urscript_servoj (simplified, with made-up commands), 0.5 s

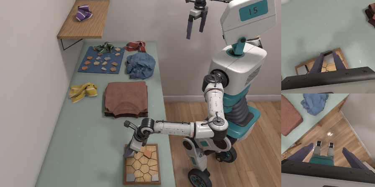R joints 154 7 -117 73 -27 100 -125, 372 -30 374, 0 0 -100, 0 -100 0, 128. L joints 87 131 -92 93 94 -62 -6, 179 743 42, 35 22 -91, 53 -85 0, 39. Torso joints 266. Base. Camera -357 1162 1060, 54 -52 -67, -69 -72 0
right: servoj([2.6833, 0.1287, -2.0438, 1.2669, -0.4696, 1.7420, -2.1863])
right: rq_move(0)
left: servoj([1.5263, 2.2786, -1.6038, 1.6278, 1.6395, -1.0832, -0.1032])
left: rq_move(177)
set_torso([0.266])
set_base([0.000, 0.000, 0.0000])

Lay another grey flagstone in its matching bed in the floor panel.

left: servoj([1.5327, 2.2752, -1.6328, 1.6262, 1.6342, -1.0592, -0.1028])
left: rq_move(255)
set_base([0.000, 0.000, -0.0001])
